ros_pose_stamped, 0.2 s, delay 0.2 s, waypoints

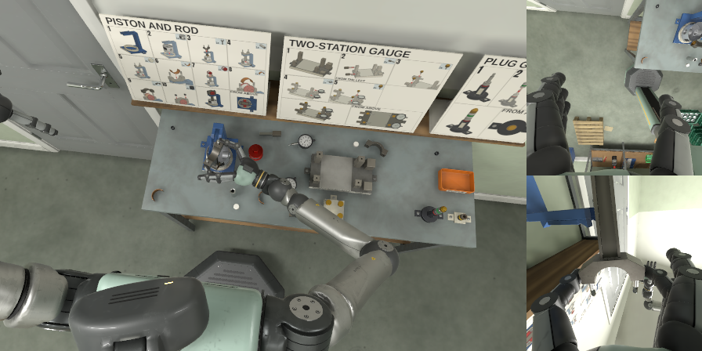R 513 48 223, 34 93 9, -94 34 0, 79, tips 0 -52 145, 23 78 145, 0 45 147, -23 87 142. L 437 471 509, 0 0 -100, 0 -100 0, 126, tips 0 76 145, 23 -74 147, 0 -74 147, -23 -74 147. Base. Camera 165 -145 1307, 27 3 -96, 12 -99 0
right_pose: {position: {x: 0.5131, y: 0.0477, z: 0.2229}, orientation: {x: -0.386, y: 0.554, z: 0.423, w: 0.605}}
right_gripper: {position: 0.0792}
right_thumb: {thumb_x: 0.0000, thumb_y: -0.0522, thumb_z: 0.1451}
right_index: {index_x: 0.0230, index_y: 0.0776, index_z: 0.1448}
right_middle: {middle_x: 0.0000, middle_y: 0.0447, middle_z: 0.1466}
right_ring: {ring_x: -0.0230, ring_y: 0.0867, ring_z: 0.1415}
left_pose: {position: {x: 0.4374, y: 0.4710, z: 0.5088}, orientation: {x: 1.000, y: 0.000, z: -0.001, w: 0.001}}
left_gripper: {position: 0.1261}
left_thumb: {thumb_x: 0.0000, thumb_y: 0.0757, thumb_z: 0.1449}
left_index: {index_x: 0.0230, index_y: -0.0741, index_z: 0.1465}
left_middle: {middle_x: 0.0000, middle_y: -0.0741, middle_z: 0.1465}
left_ring: {ring_x: -0.0230, ring_y: -0.0741, ring_z: 0.1465}
base: {forward: 0.0000, left: 0.0000, turn_left: 0.000}

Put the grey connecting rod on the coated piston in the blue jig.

right_pose: {position: {x: 0.5147, y: 0.0530, z: 0.2248}, orientation: {x: -0.393, y: 0.560, z: 0.419, w: 0.597}}
right_gripper: {position: 0.0644}
right_thumb: {thumb_x: 0.0000, thumb_y: -0.0213, thumb_z: 0.1420}
right_middle: {middle_x: 0.0000, middle_y: 0.0016, middle_z: 0.1356}
right_ring: {ring_x: -0.0230, ring_y: 0.0892, ring_z: 0.1392}
left_pose: {position: {x: 0.4373, y: 0.4709, z: 0.5089}, orientation: {x: 1.000, y: 0.000, z: -0.001, w: 0.000}}
base: {forward: 0.0000, left: -0.0006, turn_left: 0.000}
